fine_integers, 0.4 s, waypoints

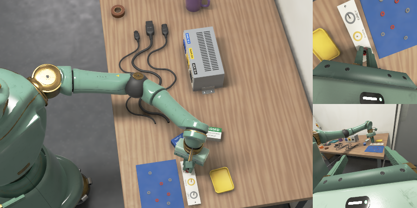R 415 -109 1019, 27 96 -7, 96 -26 5, 110. L 640 394 835, 7 -25 -97, -96 -29 0, 11. Camera 1078 -168 2593, -35 34 -87, 74 67 -3
41510,-10916,101901,-14443,-11567,-13985,11000,63972,39362,83518,23846,-17717,3101,1120

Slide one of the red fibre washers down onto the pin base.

41503,-10926,101900,-14438,-11568,-13992,11000,63948,39359,82449,23841,-17724,3100,860
